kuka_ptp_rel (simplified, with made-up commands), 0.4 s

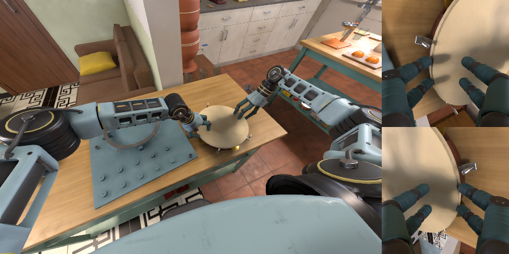R joints 42 71 -46 79 -74 87 -95, 452 -399 57, -5 48 -88, 9 -87 -48, 40, tips 18 -30 131, 19 26 131, -19 26 131, -19 -30 131. L joints 86 3 -103 84 -91 48 -3, 429 -170 58, 5 -47 -88, 9 -88 47, 41, tips 18 30 131, 19 -27 130, -19 -26 131, -19 30 131. Torso joints 683. Base. Head -18 54. Camera 123 -25 552, 55 -17 -82, -30 -95 0

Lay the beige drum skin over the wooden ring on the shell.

R: PTP_REL {A1 2.06, A2 0.87, A3 1.04, A4 1.11, A5 0.45, A6 2.76, A7 1.77}
R: GRIP(43.2)
R: SET_index({index_x 0.0, index_y 5.1, index_z 0.7})
R: SET_middle({middle_x 0.0, middle_y 3.1, middle_z 0.4})
L: PTP_REL {A1 2.30, A2 1.38, A3 2.03, A4 1.77, A5 1.84, A6 2.34, A7 -0.10}
L: GRIP(43.7)
L: SET_index({index_x 0.0, index_y -5.6, index_z 0.9})
L: SET_middle({middle_x 0.0, middle_y -3.2, middle_z 0.2})
